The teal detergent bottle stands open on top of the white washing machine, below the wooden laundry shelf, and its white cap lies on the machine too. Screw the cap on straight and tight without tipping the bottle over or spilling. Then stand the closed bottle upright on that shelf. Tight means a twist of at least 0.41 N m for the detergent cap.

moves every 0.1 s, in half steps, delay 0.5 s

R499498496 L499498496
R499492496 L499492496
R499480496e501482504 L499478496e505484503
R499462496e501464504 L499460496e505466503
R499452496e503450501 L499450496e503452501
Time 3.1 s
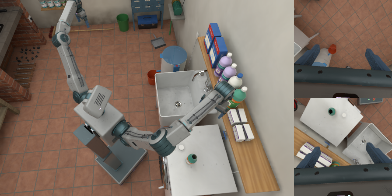C561 R585722353500600500423500564110e515693300 L359751573500600500423500564110e347714484

R499454496e503452501 L499452496e501454502
R499468496e503466501 L499468496e503468503
L499482496
hold
L499496498
R499498498
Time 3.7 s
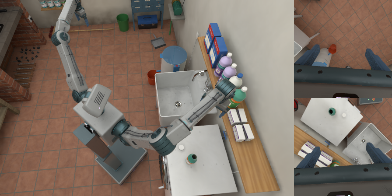C561 R585717353500600500423500564110e515687300 L359745573500600500423500564110e347708484

hold
hold
R501516491497496499468
R504536486495492497500
R510568480492486496500
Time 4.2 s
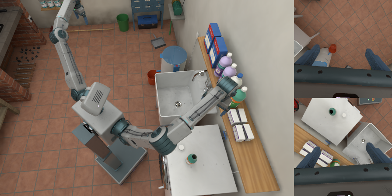C561 R585714353500600500423500564110e515685300 L359743573500600500423500564110e347705484

R515596474488482496500
R516620472486476496500
R515634470484470495500
R515642468483466493500
R513644468485466492500
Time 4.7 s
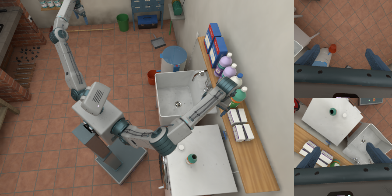C561 R585716352500600499422501563110e516686299 L359742573500600500423500564110e347705484

R511646469485466492500
R510644472485466492500
R509646476484466490500
R510646478484466490500
R511646482484468490500
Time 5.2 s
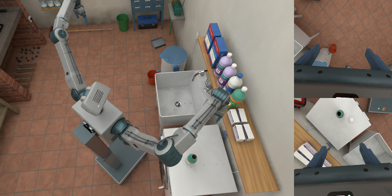C561 R588739347505599490413509549078e522695289 L359742573500600500423500564110e347705484

R511646484484468490500
R511646488482470491500
R510648491482470489500
R508646491482472489500
R504646494482472489500
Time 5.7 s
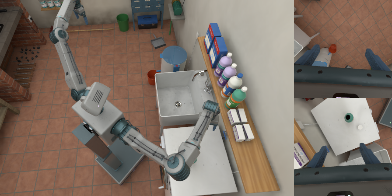C561 R590768342513597481405518527078e534715276 L359742573500600500423500564110e347705484

R503642495482472489500e525668498 Le505502503
R501640496482472489500e513650502 Le503502503
R498636494482474491500e500674506
R496634495482474491500
R493634498482474491500
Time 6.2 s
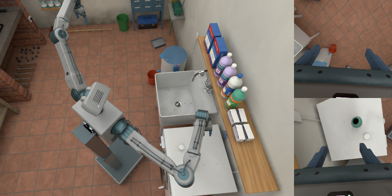C561 R593798340524593474404526503078e545747270 L359742573500600500423500564110e347705484

R492634501480474492500
R487632504479474492500
R482630510477476493500
R477628514474478492500
R471628516472480492500
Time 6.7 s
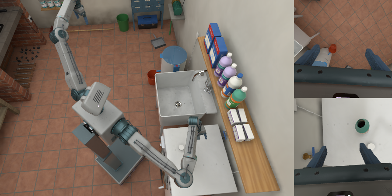C561 R594829340537587468407532480078e547788271 L359742573500600500423500564110e346705484

R464626518468484494500
R456622521465486497500
R447618526460490499500
R440612528456492500500
R435604532454494502500
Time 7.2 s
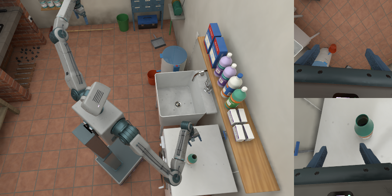C561 R592853341546581464413532462078e536821277 L359742572500600500423500564110e346705484

R433592533454494502500
R433578535457494504500
R437566533461494502500
R448550528467494502500
R461536521475494502500
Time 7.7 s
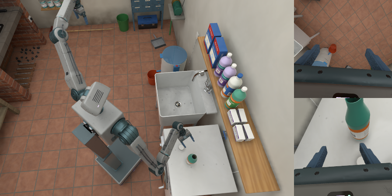C561 R584877345552570450418523447078e510855297 L359742573500600500423500564110e346705484

R477520512
R489510504492498502500
hold
hold
R499500498500500500500
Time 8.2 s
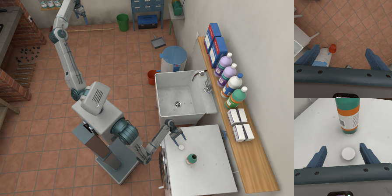C561 R572893352553554434420505440078e487869317 L358743573500600500423500564110e346705484

hold
R499498498
hold
hold
R501498496
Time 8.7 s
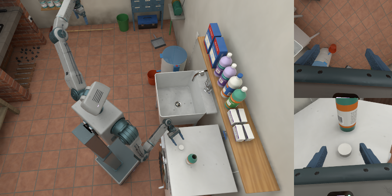C561 R569896354553550431421500439078e482870321 L359742573500600500423500564110e346705484

R502498493
hold
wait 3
R504508488
R510522480
R518542465
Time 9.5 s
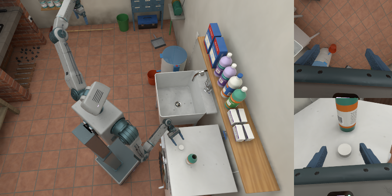C561 R569895354553550432421500439078e482870321 L359743573500600500423500564110e346705484

R525556456
R527564455
R523566461
R516558472
R513548481
R507532489
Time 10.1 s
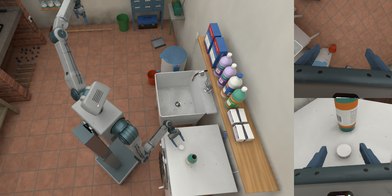C561 R571899351553550431421500439078e483870319 L358743573500600500423500564110e346705484

hold
hold
R501500496500500500460
R501500496500500500460
R501500496500500500460
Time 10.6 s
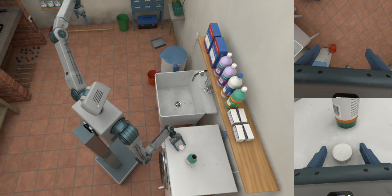C561 R575911344553550431421500439078e486869315 L359742573500600500423500564110e346705484

hold
R499500498502500499460
R499500498502500499490
R499500498500500500490
R499500498500500500490
hold
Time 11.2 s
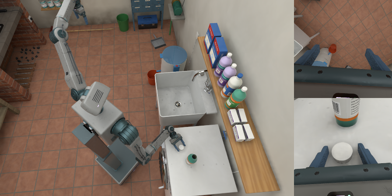C561 R575913344553550431421500439059e486869315 L359742573500600500423500564110e346705484

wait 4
R501484497
R501466497
R501436496
R500414494500498500500
R501392485500492500500
R502380474500486500500
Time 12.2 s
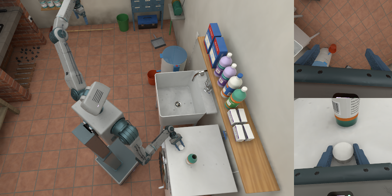C561 R575913344553550431421500439048e486869315 L359743573500600500423500564110e346705484

R501374460500480500500
R502374449500474500500
R502376442500470500500
R503378440500468500500
R503386444498470501500
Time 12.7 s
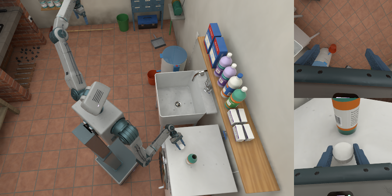C561 R575901344554550432422500438048e487867311 L359743573500600500423500564110e346705484

R502396449498472501500
R500416460498476501500
R499434471500482500500
R498460482
R499478490
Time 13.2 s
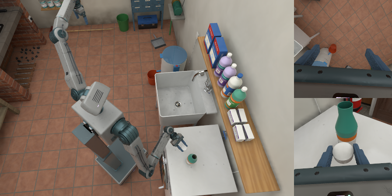C561 R575874333566550444436501424048e499852281 L359742573500600500423500564110e347705484

hold
hold
hold
hold
R511498488
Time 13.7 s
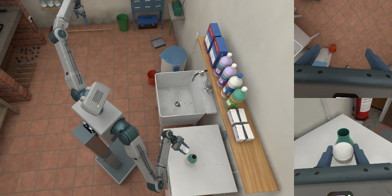C561 R576860327573550454446500416048e511833265 L359742573500600500423500564110e347705484

R527498479
R549498465
R565498453
R575496448
R573498447e602330492
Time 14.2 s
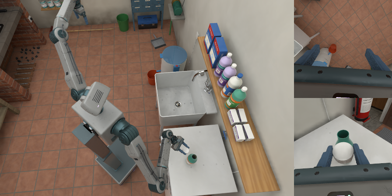C561 R576860327573550454447500415048e513830264 L359742573500600500423500564110e347705484

R558506458e569384498
R537516471
R518522486
R506524492
R499524496
